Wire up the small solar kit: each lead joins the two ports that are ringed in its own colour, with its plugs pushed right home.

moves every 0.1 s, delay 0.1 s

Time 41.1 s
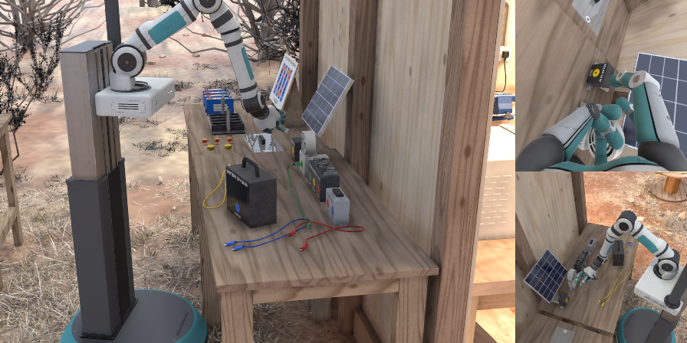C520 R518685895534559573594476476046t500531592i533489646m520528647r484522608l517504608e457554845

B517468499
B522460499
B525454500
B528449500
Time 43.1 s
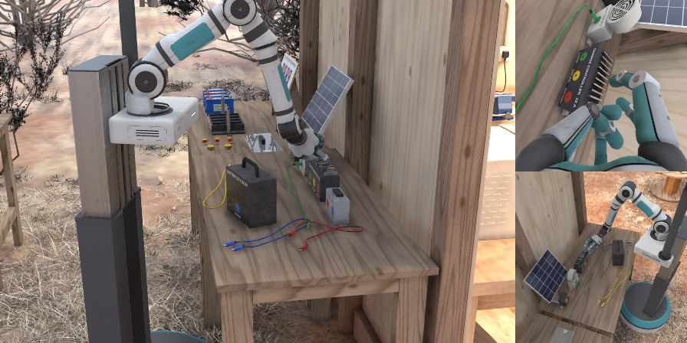C520 R549685811534559573594477475046t500532592i533489646m520528647r484522608l517505608e488554762

hold
hold
hold
hold
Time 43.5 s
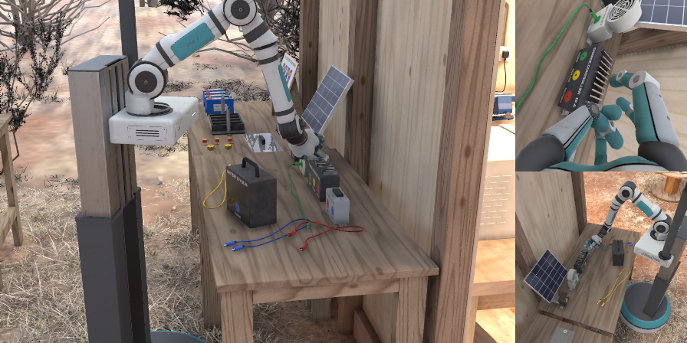C520 R549685810534559573594477475046t500531591i533489646m520528647r484522608l517504608e488554761

R499500492494496496500
R498501485488492492500
R497500478483487489500
R497500472479484488500
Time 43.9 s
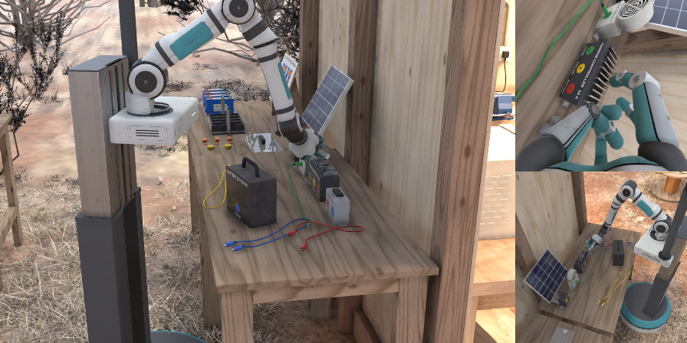C520 R549686806533565569593467486046t500532592i533489646m520528647r484522608l517505608e487552761

R497501468477482487500
R497501467477480487500
R497500466477478489500
R496500465477477490500
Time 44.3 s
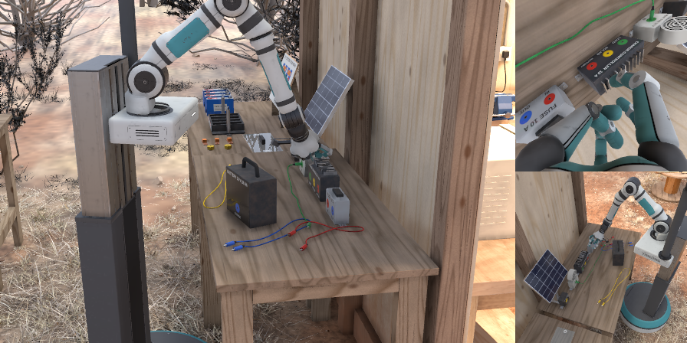C520 R548687792530579553583451526046t500531592i533489646m520528647r484522608l517504607e483547758

R495500465478476491500
R494501466480475492500
R496502468481473493500
R497503470482472495500
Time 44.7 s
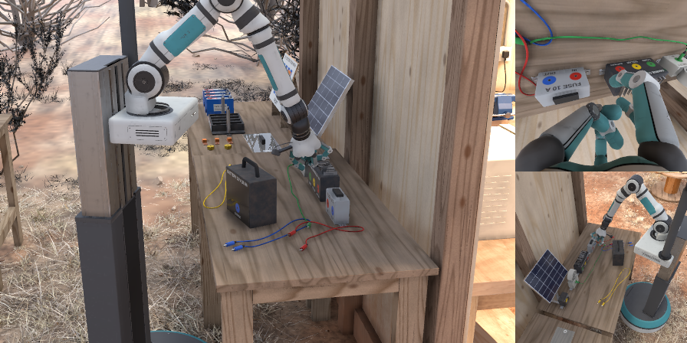C520 R546688777525589537558456568046t500532592i533489646m520528647r484522608l517505608e480544755

R498504472484471497500
R497506474486470498500
R498508476487470500500
R498509477487470503500
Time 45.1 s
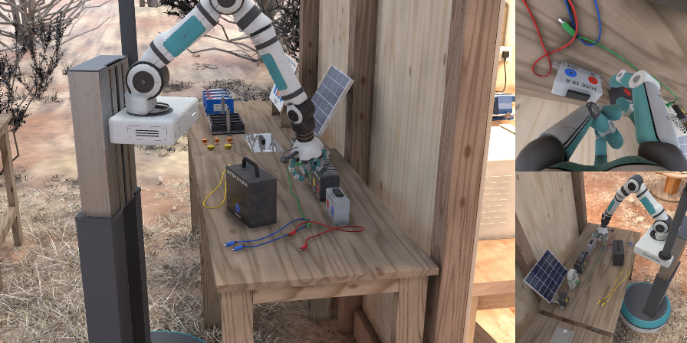C520 R546691765516596525519472594046t500531592i533489646m520528647r484522608l517505607e480545753

R496511477487469505500
R494513478487469507500
R492515479488470509500
R490515481488471510500
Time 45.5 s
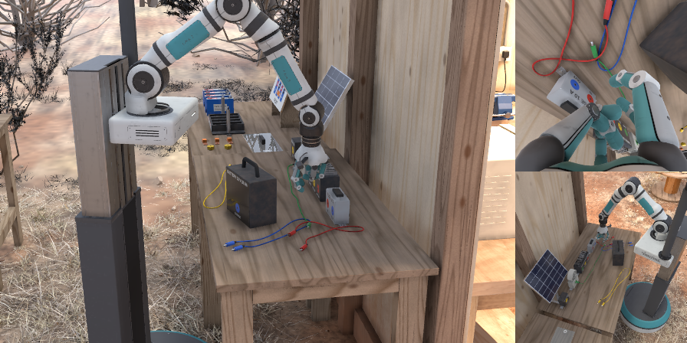C520 R544696755499599510475490596046t500531592i533489646m520528647r484522608l517505608e485550752

R487515482488471512500
R485516484489471514500
R485516485489472515500
R486515486489473516500
